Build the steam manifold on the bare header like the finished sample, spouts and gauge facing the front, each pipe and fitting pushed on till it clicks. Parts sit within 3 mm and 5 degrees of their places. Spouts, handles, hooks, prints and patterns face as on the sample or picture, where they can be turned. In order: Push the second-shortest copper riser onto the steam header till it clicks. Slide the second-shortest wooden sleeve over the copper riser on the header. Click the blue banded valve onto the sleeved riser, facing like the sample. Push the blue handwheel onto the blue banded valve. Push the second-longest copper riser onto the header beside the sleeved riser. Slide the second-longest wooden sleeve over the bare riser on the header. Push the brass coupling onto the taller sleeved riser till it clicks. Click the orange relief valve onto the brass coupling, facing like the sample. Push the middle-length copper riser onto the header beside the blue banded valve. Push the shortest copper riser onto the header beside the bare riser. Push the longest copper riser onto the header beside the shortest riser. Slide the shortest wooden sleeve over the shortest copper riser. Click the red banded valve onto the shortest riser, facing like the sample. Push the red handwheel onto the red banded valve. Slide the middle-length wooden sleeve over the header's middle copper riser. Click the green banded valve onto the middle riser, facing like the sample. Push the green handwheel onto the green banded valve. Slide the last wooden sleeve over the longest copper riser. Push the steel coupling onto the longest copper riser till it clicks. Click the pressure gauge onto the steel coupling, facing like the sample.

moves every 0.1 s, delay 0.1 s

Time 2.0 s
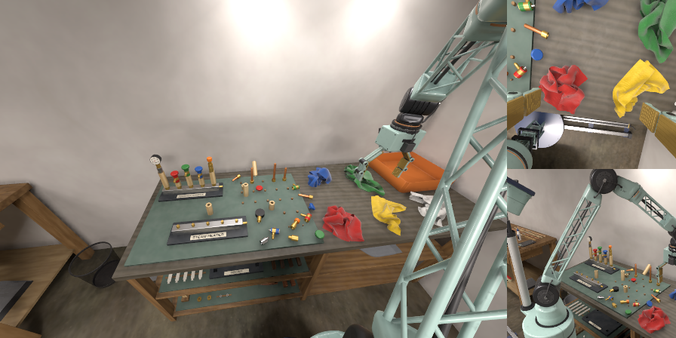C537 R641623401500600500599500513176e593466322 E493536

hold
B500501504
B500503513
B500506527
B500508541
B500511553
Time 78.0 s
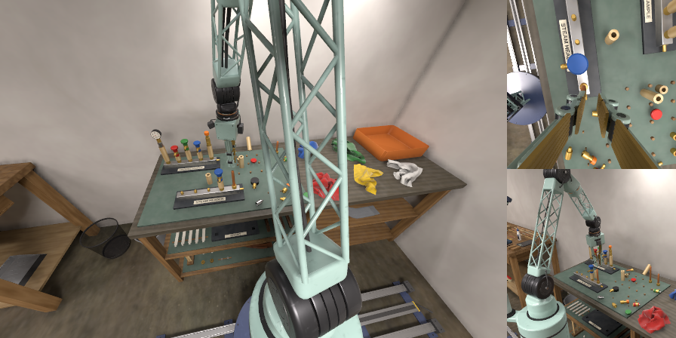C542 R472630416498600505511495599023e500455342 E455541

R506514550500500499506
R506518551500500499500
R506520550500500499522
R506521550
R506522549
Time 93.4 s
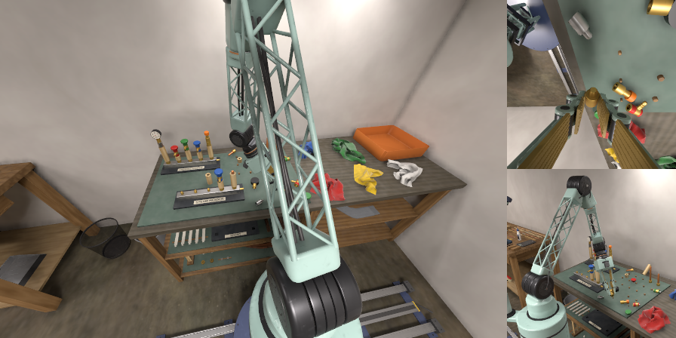C542 R531660399551585487514507599024e496478377 E455541

R478482505498498521500
R477483505498498521500
R477483505499498521500
R476483506500498521500
R476483506500497521500
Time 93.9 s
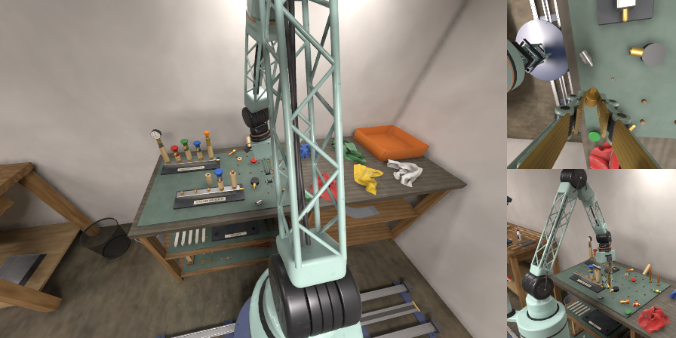C542 R519651401520597487506512599024e510464361 E455541

R476484506499497521500
R475485506499498521500
R475485506500498522500
R475484506501497522500
R475484506501497522500
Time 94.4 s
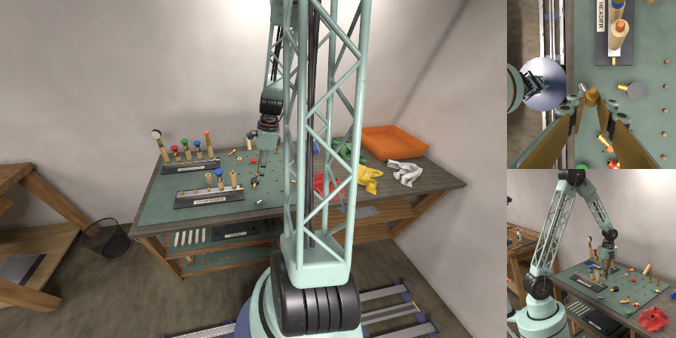C542 R506642404487598487496513599024e520459354 E455541

R474486507501498521500
R474486507501498521500
R474486506501498522500
R474486506502498522500
R475487506502498521500
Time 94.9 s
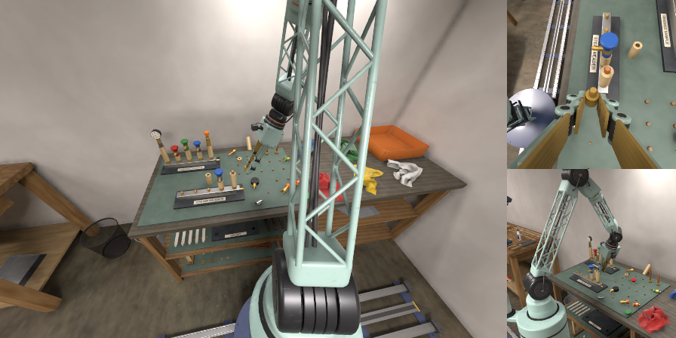C542 R493635407455588487488508599024e528459354 E455541

R475488505502498519500
R475490506502499516500
R476492506501499513500
R478497505501500509500
R482503504501500506500
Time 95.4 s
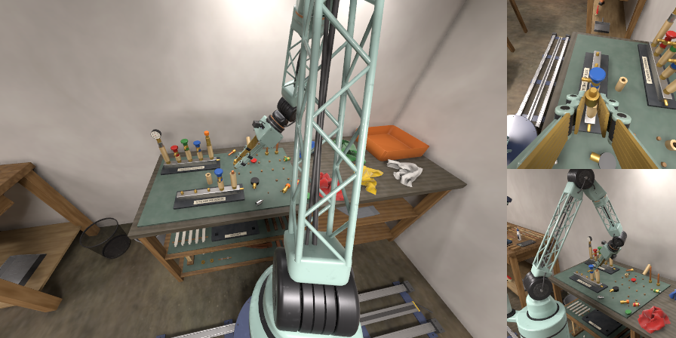C542 R480629410434574488483501599024e532463361 E455541

R488507502
R495508501500500502500
hold
hold
hold
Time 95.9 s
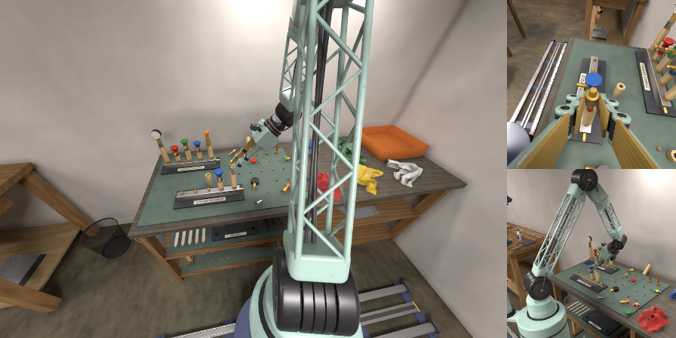C542 R476632410431571488483499599024e531467366 E455541

hold
R499505500
R500510500499500500500
R500512501499500501500
R500511501
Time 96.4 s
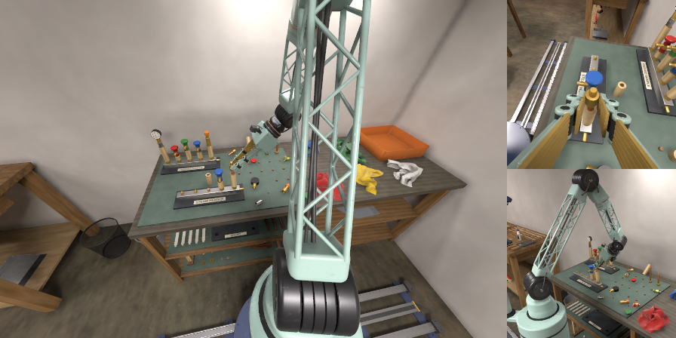C542 R476634410431571488483500599024e531468368 E455541

R500510500
R500509500
R500508500
R499510500500500499500
R500512500500500498500
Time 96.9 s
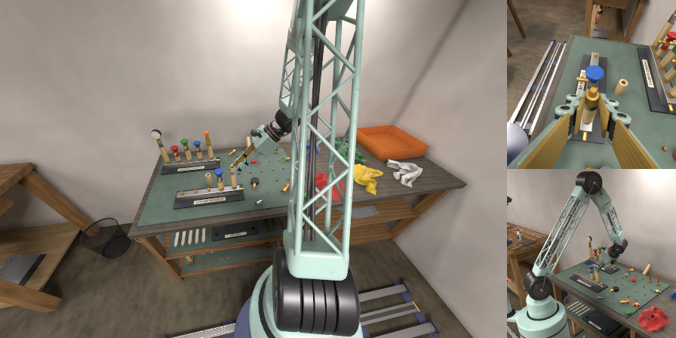C542 R476639411430570488483500599024e532472373 E455541

R499513500500500497500
R499514500500500496500
R499513500501500496500
hold
hold
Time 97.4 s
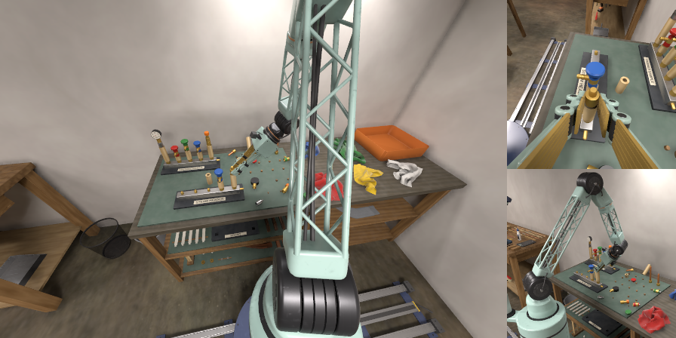C541 R476641411431571488483500599024e532473375 E455541

R499507500500500498500
R499501499500500499500
R499499499501500500500
R499498499
R500498500
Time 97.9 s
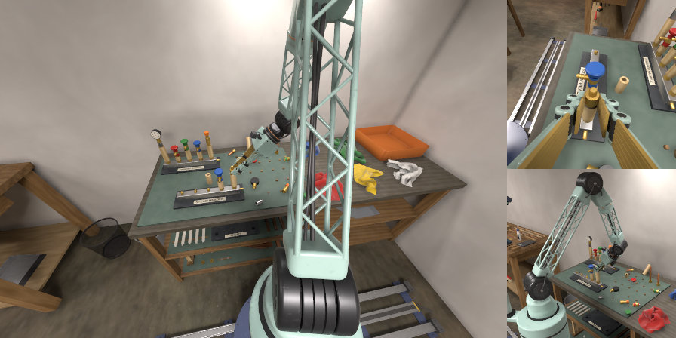C542 R476641411431571489483499599024e532472374 E455541

hold
hold
R500498500499500501510
hold
hold
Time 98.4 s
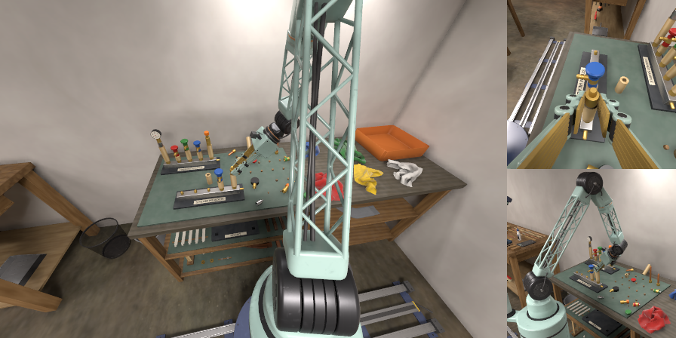C542 R476641411431571489483500599026e532472374 E455541

hold
R501499500
R503495500
R507487501
R511480502
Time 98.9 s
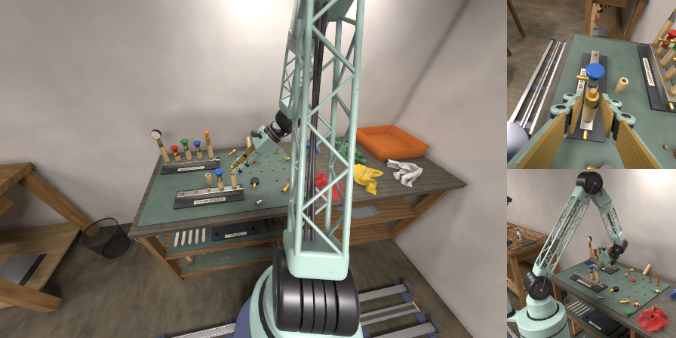C542 R477639411430571488483500599034e532472373 E455541

R517473503500498499500
R524470505501497498500
R533472507501494496500
R541480508501490494500
R547490511501487492500
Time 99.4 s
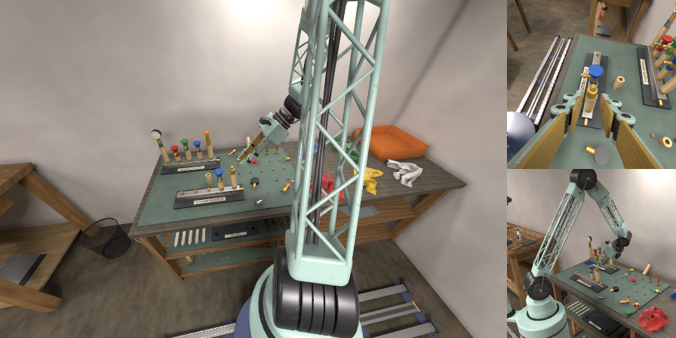C542 R489625413434574486478499597034e536464362 E455541

R549499511501485490500
R550508511501484489500
R549515511502484488500
R547521511502484488506
R545526509502483487500
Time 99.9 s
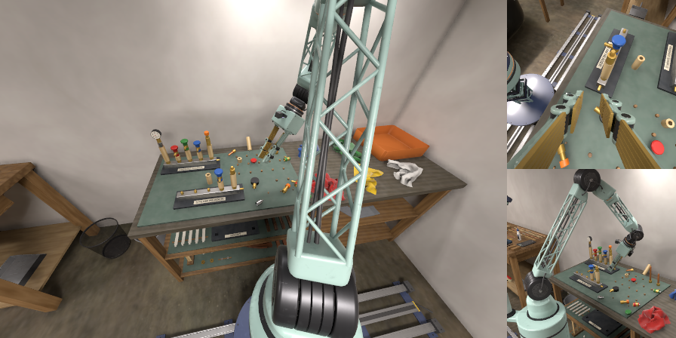C542 R515627419453584473453502588034e541466364 E455541

R542531510502483487507
R539535508503484487500
R536537507503484487500
R531538506503485488500
R526536506503486488500
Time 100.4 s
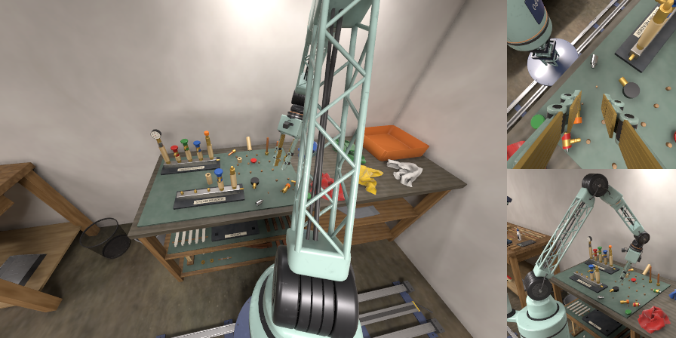C542 R536644423478592466431510572042e543475376 E455541

R521535504503487489500
R517533502503489491500
R514532501502492493500
R511528500502495495500
R507524500502497496500
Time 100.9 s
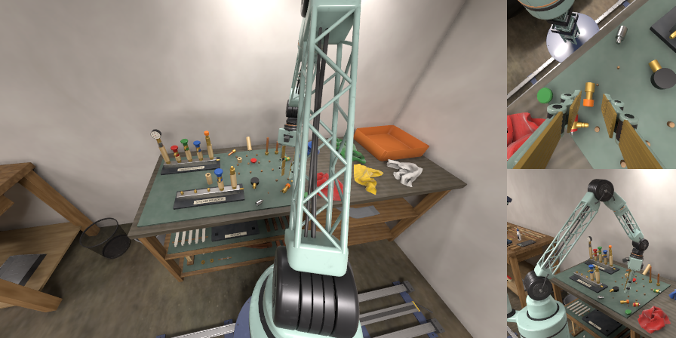C542 R546661424496594466421518559042e541483386 E455541

R505518499
R503513498501499498500
R501507499
hold
R500500500
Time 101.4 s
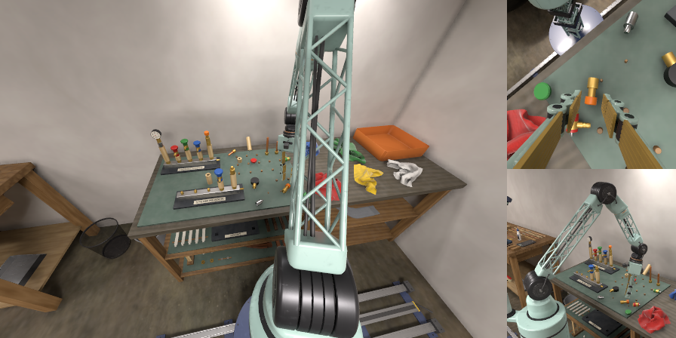C542 R547669424499595467420519557042e541488390 E455541

hold
hold
R500503500
R500507499
R501513497
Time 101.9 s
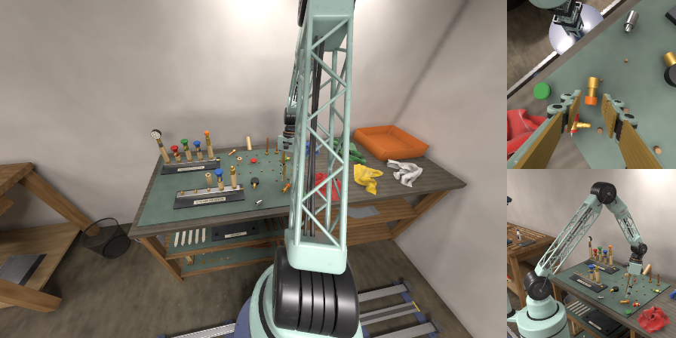C542 R547669424500595468420519557042e540488391 E455541

R501517495500500501500
R501518495
R501515496
R501510498
R501507498
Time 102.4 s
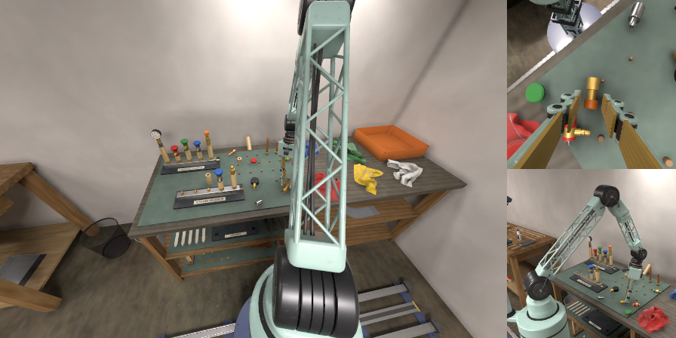C542 R548677422499595467420519557042e542492395 E455541

hold
hold
hold
R500500500500500500460
R500500500500500500460
R500500500500500500460
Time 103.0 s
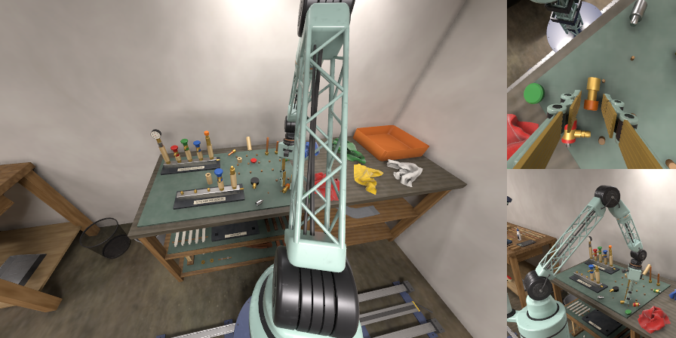C542 R548678421499595468420519557042e542493395 E455541

R500500500500500500460
hold
hold
hold
hold
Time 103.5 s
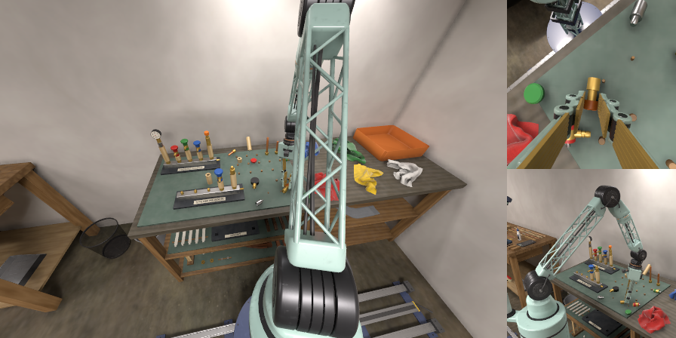C542 R548678421499595468420519557026e542493396 E455541

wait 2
R500495500
R499489500
R498479500500500499500
R496471500501500498500
R492463499504500496500
R488459497507500494500
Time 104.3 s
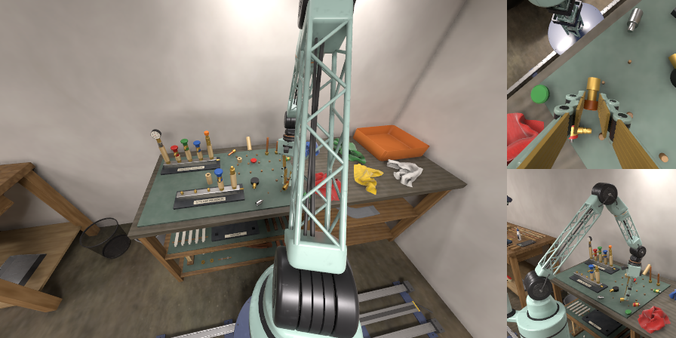C542 R547671421500595469421519558026e540487390 E455541

R484457496509500491500
R481459497511501489500
R479461497513501487500
R478463496514501487500
R476465495514501487500
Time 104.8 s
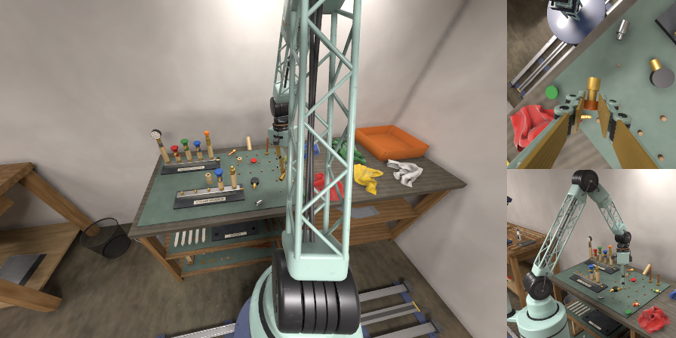C542 R539650420516598487425520562026e526467367 E455541

R475468496513501488500
R474471496513501488500
R474472495513501489500
R472474495514501489500
R471475495513501489500
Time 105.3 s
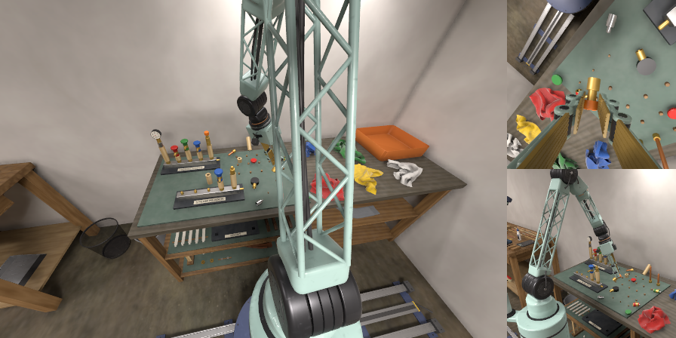C542 R527634417536593510429520568026e509455345 E455541

R470478495513501489500
R470479495513501490500
R469482495513501490500
R468483494513501490500
R467485494514501489500
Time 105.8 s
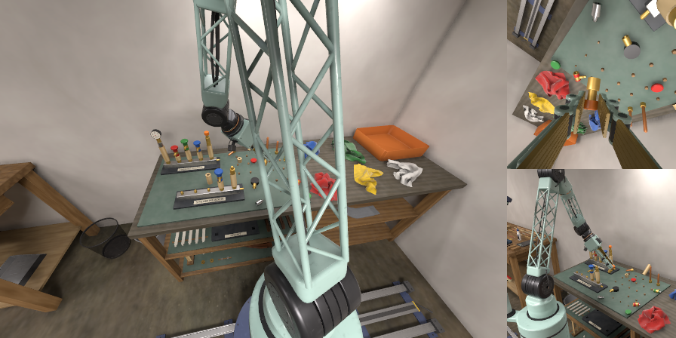C542 R510621414554577534434514573026e493453334 E455541

R466486494514501489500
R464488494514501489500
R463491493514501489500
R462493492515500489500
R462496493514500489500
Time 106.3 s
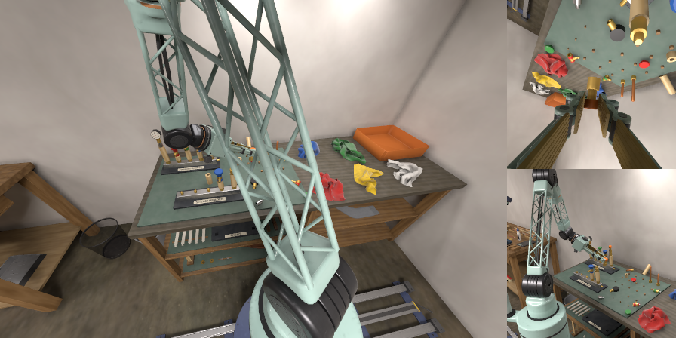C542 R491613411567555551436507577026e470460332 E455541

R464499493512500490500
R466503494509501493500
R470506494507500495500
R476510496504500497500
R483513497502500498500
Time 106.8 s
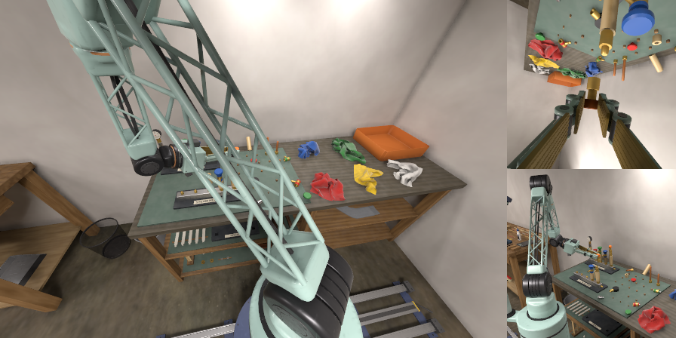C542 R472613407573533560437500577026e444474333 E455541

R491512498
R497509499
R500505500
hold
hold
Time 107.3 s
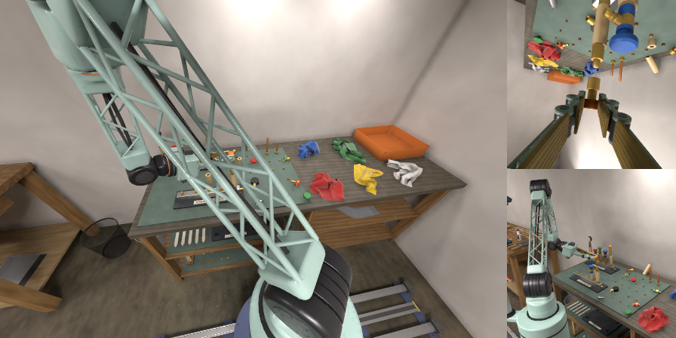C542 R467618406574531560437500577026e436480335 E455541

R500500499
R500503499500500501500
R499506499499500502500
R499509500497500503500
R499509499497500503500
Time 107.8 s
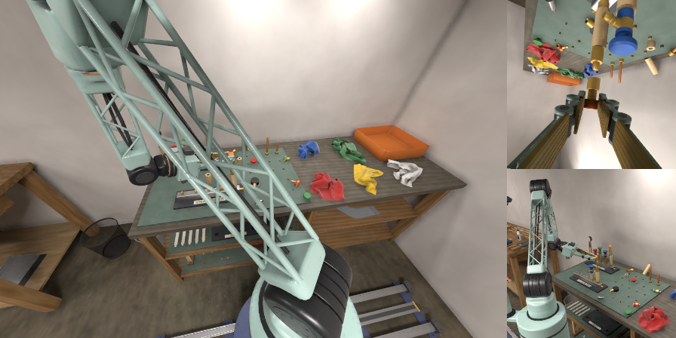C542 R467619406573532560437499577026e436480335 E455541

R500509499498500503500
R500508499
R500508500
R500508500
R500508500
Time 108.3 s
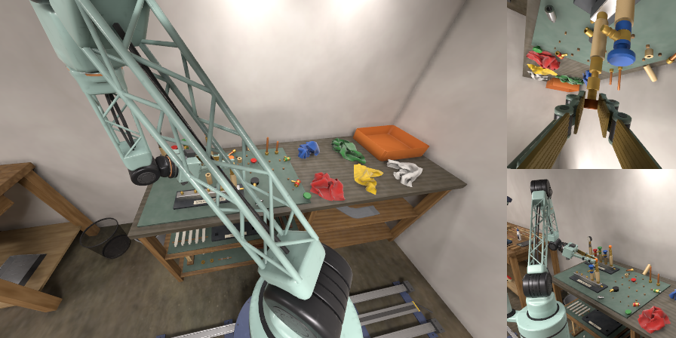C542 R467624406572537559437500577026e436481336 E455541

R500509500
R500511500498500502500
R500513500496500503500
R501512501496500504500
R501513500
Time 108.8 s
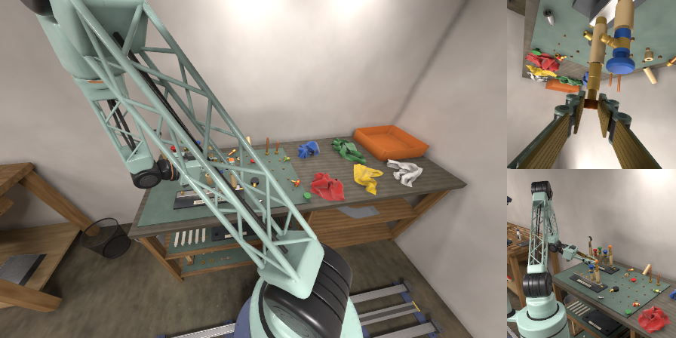C542 R467627406572536559437500577026e433483338 E455541

R501513501496500504500
hold
hold
R501505501497500502500
R500500500499500501500
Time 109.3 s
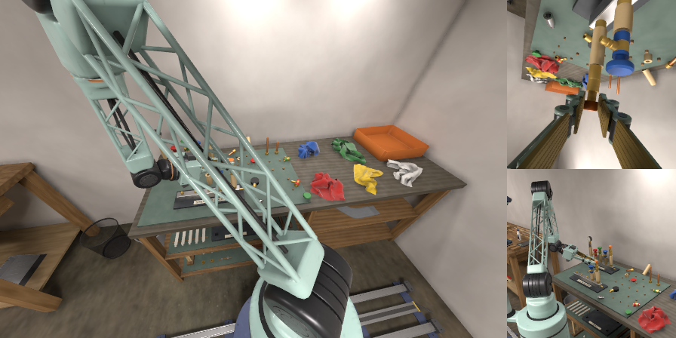C542 R467628406571538559436499577026e434483338 E455541

R500498500
hold
R500498500500500500500
hold
hold
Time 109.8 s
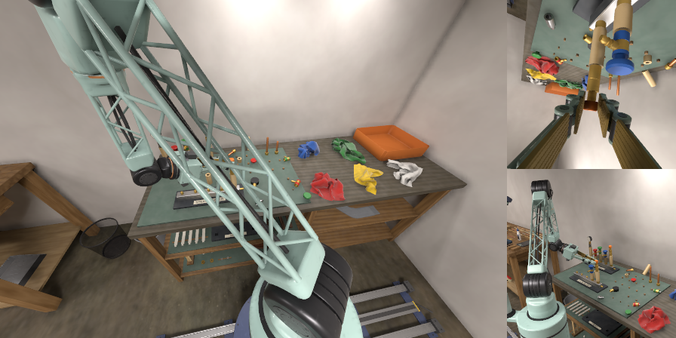C542 R467628406571540559436500577026e436481337 E455541

R500498500501500499510
hold
hold
hold
R499499499
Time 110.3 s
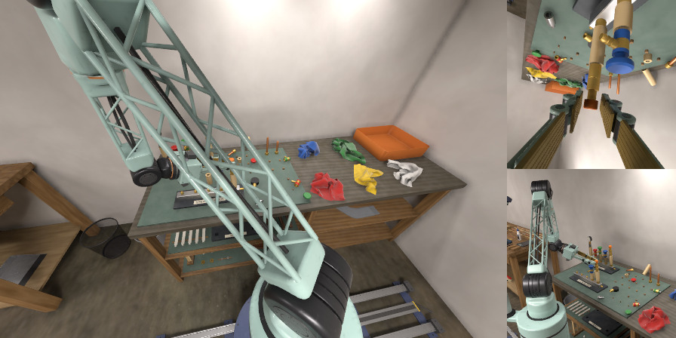C542 R467627406571538559436500577036e435482337 E455541

R496496497
R492490493
R489484490
R490478492
R494477499499500501500
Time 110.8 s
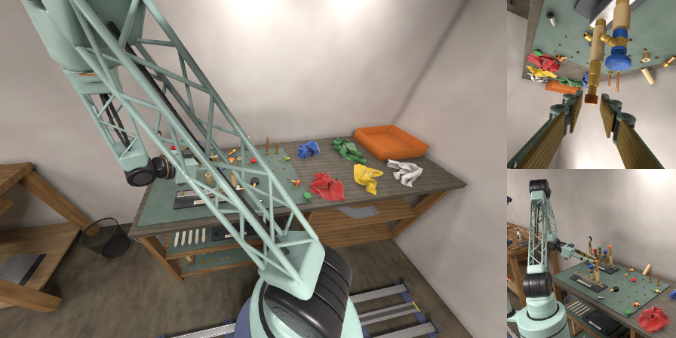C542 R464623403571538559436500577036e436479333 E455541

R501479509498501502500
R511481519498501504500
R519485529497501506500
R525488534495502509500
R527492538493502511495
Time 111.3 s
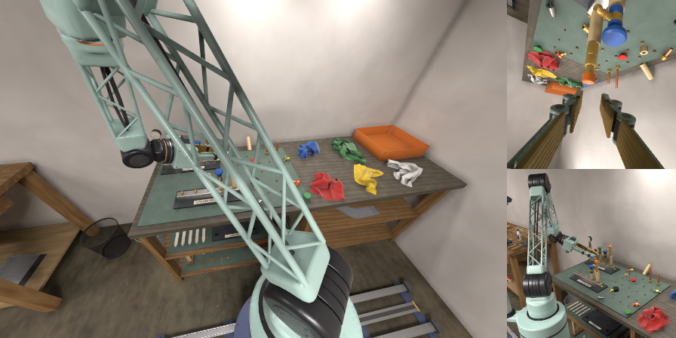C542 R466613410570544556437499578036e450469331 E455541

R529495539492502512500
R531498539493502513493
R530500540493502514500
R530501540493502514500
R530502540492501514500
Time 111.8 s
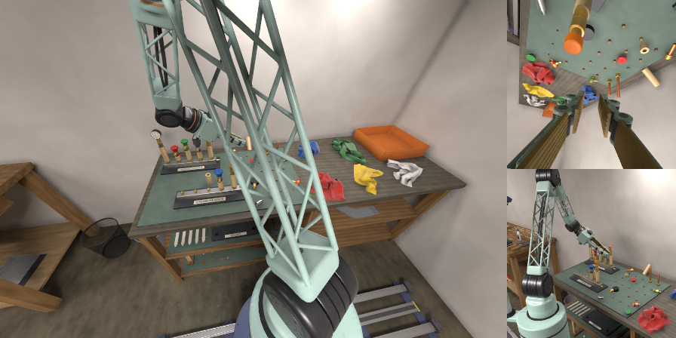C542 R481610430561566544443498582029e475460338 E455541

R531504540493501514500
R531506540493502515500
R530508541493502515500
R532509542492502515500
R533510543492503515500
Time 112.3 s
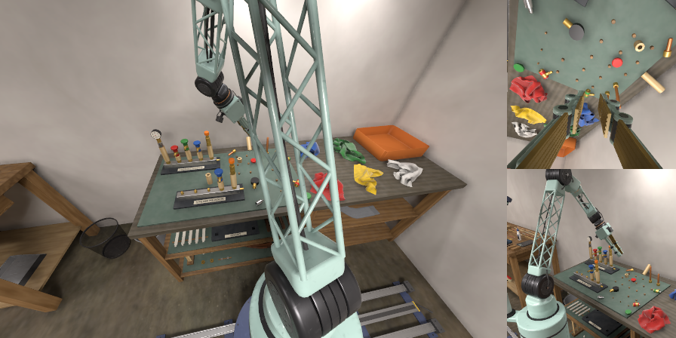C542 R497613451543585529448497585029e495459348 E455541

R533513543493503515500
R532516543493503515500
R532517541493502515500
R532519542493502515500
R531521540493503514500
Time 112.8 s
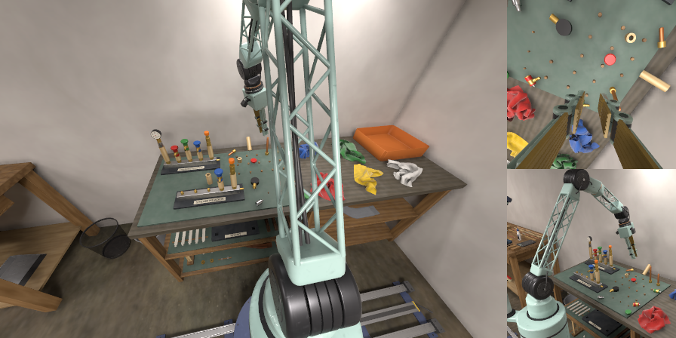C542 R514619473520597512454499589029e512469368 E455541

R530523540494503512500
R529527539496502509500
R529529537498501506500
R527531534
R525533531501500501500
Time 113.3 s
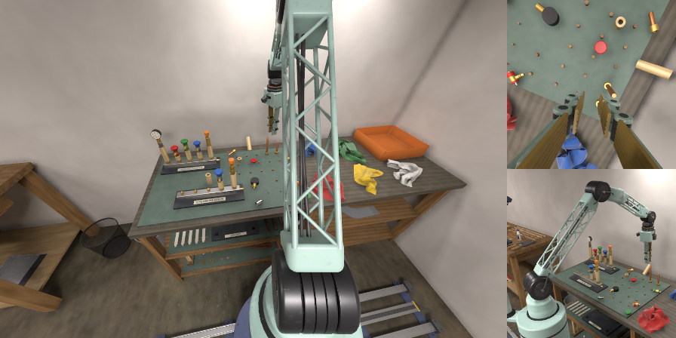C542 R530631494501600499458501591029e528488392 E455541

R519532526
R516530521
R511526514
R506523509
R502518505
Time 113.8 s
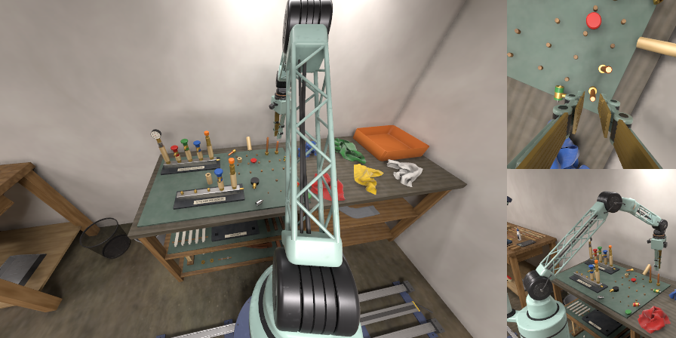C542 R540646507499600498458501591029e534504405 E455541

R501512502
R500505500
hold
hold
hold
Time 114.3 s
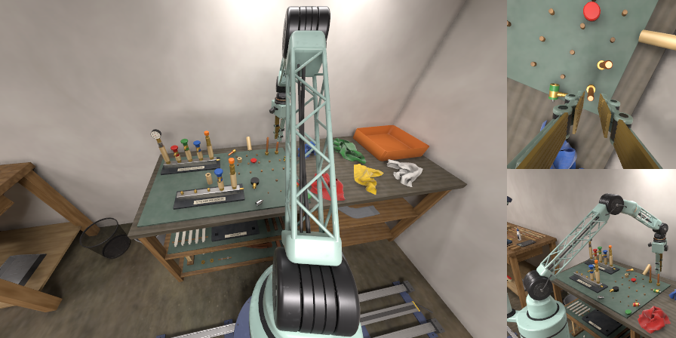C542 R541652508500600499458500591029e535507407 E455541

R500504500
R500508499
R501515499
R501521499
R501529500
